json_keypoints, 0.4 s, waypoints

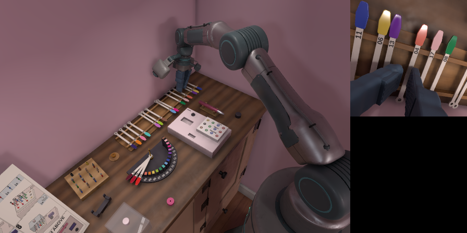R 710 -223 39, 0 22 -97, -5 97 22, 11. Camera 112 413 768, 49 -48 -73, -74 -67 -6
{"arm": {"points": [710.4, -249.7, 156.0, 710.6, -237.9, 35.6, 709.1, -208.0, 42.4]}}

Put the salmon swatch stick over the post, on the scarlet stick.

{"arm": {"points": [711.4, -240.6, 141.0, 711.6, -228.6, 20.6, 710.0, -198.8, 27.5]}}
